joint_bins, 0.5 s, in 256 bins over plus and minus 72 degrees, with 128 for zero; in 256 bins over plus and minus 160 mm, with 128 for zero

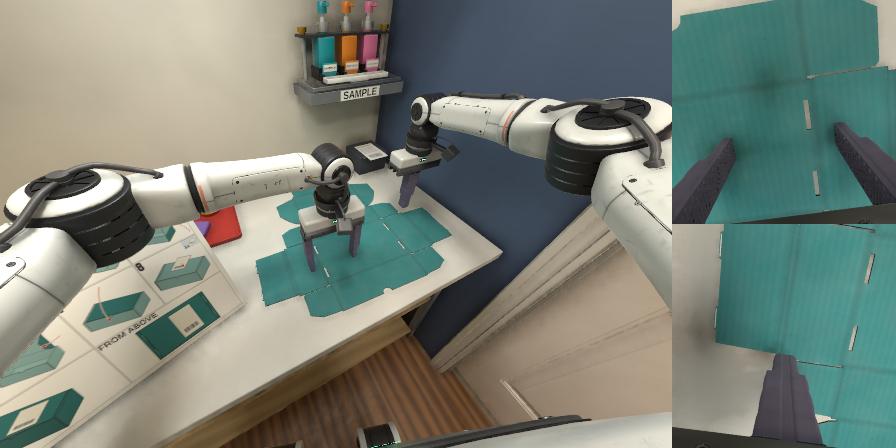R joints 98 22 -120 40 116 -79 -2, 634 -291 47, 1 0 -100, -26 97 0, 0. L joints 88 -1 -97 67 -89 83 -97, 485 -56 15, 1 0 -100, -25 97 0, 100. Torso joints 296. Base. Head -9 45. Camera 148 -12 469, 71 -11 -70, -15 -99 0

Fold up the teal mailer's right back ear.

127 127 128 125 128 127 127 0 128 128 128 128 128 128 128 199 128 128 128 128 128 128
